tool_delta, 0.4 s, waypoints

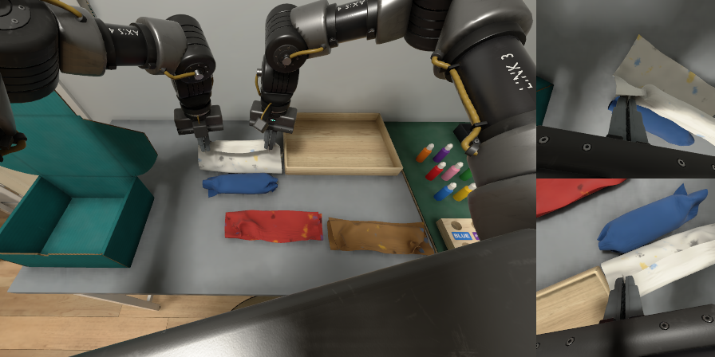R 3 466 444, -10 99 -2, -98 -10 17, 2. L -180 471 441, -8 100 -1, 97 8 25, 2. Base. Head -14 55. Camera 595, 0 82 57, 100 0 0

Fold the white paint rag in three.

R457508503504499500501 L539509504493499500501 B500500500
